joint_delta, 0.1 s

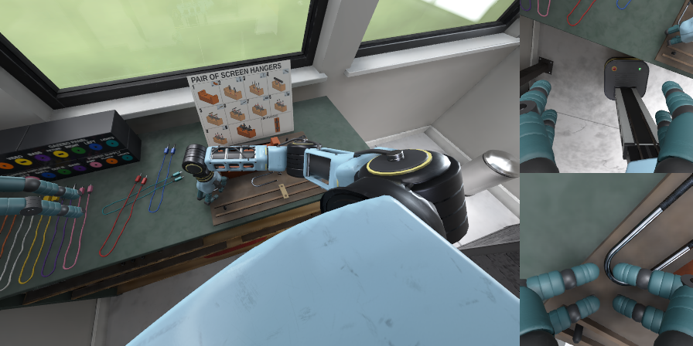R joints 43 19 -65 84 48 -92 120, 444 -72 4, -5 -3 -100, 42 -91 0, 11, tips 19 -14 109, 19 14 109, -19 14 109, -19 -14 109. L joints 134 58 -105 121 -59 98 -28, 361 200 379, 0 0 -100, 0 -100 0, 112, tips 19 66 131, 19 -66 131, -19 -66 131, -19 66 131. Torso joints 745. Base. Head -36 58. Camera 109 -39 630, 42 -31 -85, -59 -81 0

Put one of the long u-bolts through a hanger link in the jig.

R500500500499500501500492t500505500i500496500m500495500r500505500 B500500500
